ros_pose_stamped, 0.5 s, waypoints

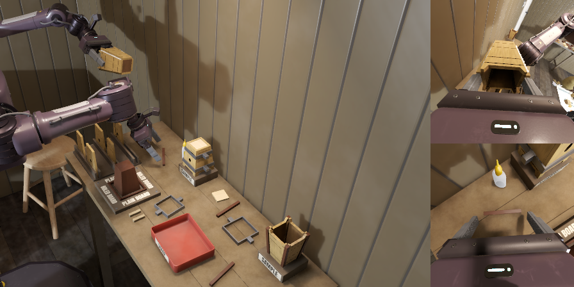R 585 -58 47, 44 -24 -87, -48 -88 0, 110. L 534 179 318, 21 -89 -40, -91 -33 26, 80. Base. Camera -15 -1230 1037, 48 65 -59, 82 -57 4
right_pose: {position: {x: 0.5847, y: -0.0585, z: 0.0475}, orientation: {x: 0.936, y: -0.240, z: 0.250, w: 0.066}}
right_gripper: {position: 0.1100}
left_pose: {position: {x: 0.5336, y: 0.1793, z: 0.3182}, orientation: {x: 0.723, y: -0.422, z: 0.376, w: 0.397}}
left_gripper: {position: 0.0803}
base: {forward: 0.0000, left: 0.0000, turn_left: 0.000}

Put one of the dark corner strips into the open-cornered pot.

right_pose: {position: {x: 0.6010, y: -0.0679, z: 0.0181}, orientation: {x: 0.936, y: -0.239, z: 0.250, w: 0.065}}
left_pose: {position: {x: 0.5338, y: 0.1795, z: 0.3185}, orientation: {x: 0.723, y: -0.422, z: 0.376, w: 0.397}}
left_gripper: {position: 0.0676}
base: {forward: 0.0000, left: 0.0001, turn_left: 0.000}
